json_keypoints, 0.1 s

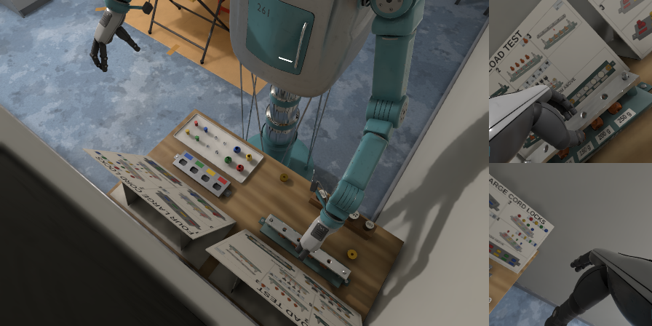R 397 -368 341, 0 0 -100, 99 -17 0, 96, tips 15 -12 123, 21 106 124, 4 106 125. L 455 378 76, 2 0 -100, -100 -1 -2, 30, tips 15 -24 124, 24 -69 125, 7 -69 126. Base. Camera 717 363 974, -36 -30 -88, -61 79 -1
{"right": {"points": [396.8, -368.0, 461.0, 339.9, -358.1, 340.9, 454.2, -377.9, 341.1], "thumb": [15.0, -12.0, 123.1], "index": [21.2, 105.6, 124.3], "middle": [4.0, 106.3, 125.3]}, "left": {"points": [452.9, 377.4, 195.5, 429.6, 377.5, 75.2, 479.9, 377.9, 75.9], "thumb": [15.4, -24.1, 124.0], "index": [23.8, -69.3, 125.5], "middle": [6.6, -69.5, 125.5]}, "base": [0.0, 0.0, 0.000]}

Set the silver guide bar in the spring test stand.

{"right": {"points": [396.9, -368.1, 461.0, 339.9, -358.2, 340.9, 454.3, -377.8, 341.1]}, "left": {"points": [453.1, 378.0, 195.9, 424.5, 378.1, 75.5, 485.2, 378.5, 76.4], "thumb": [15.4, -18.5, 124.0], "index": [23.7, -74.6, 125.5], "middle": [6.6, -74.8, 125.6]}}
